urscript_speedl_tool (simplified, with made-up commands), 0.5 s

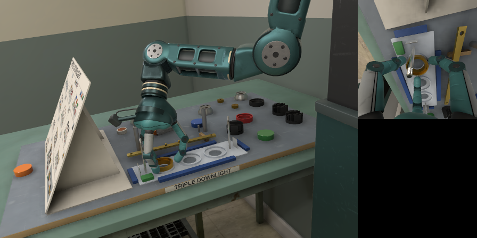R -82 357 668, 0 100 0, 33 -1 94, 57, tips 0 -37 152, 32 18 153, -32 19 153. Base. Camera 1219, -4 36 93, 99 11 0

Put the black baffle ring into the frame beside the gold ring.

speedl(in_tool([-0.019, 0.082, -0.070, 0.01, 0.02, 0.02]), a=5)
rq_move(152)
set_thumb([0.000, 0.000, 0.000])
set_index([0.000, 0.000, 0.000])
set_middle([0.000, 0.000, 0.000])
set_base([0.000, 0.000, 0.000])
